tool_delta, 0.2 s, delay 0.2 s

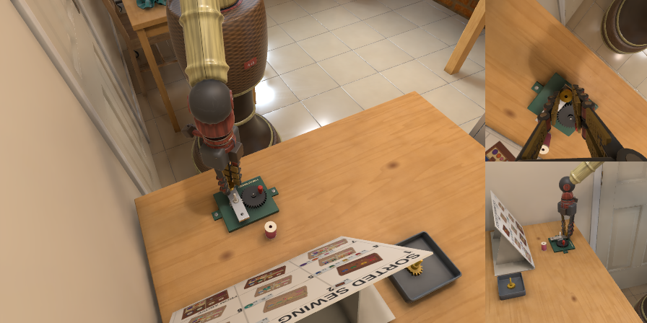R -92 654 430, 0 100 0, 43 0 90, 24. Camera 714, -7 79 60, 100 9 0

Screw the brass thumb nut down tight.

R501500500500500606496
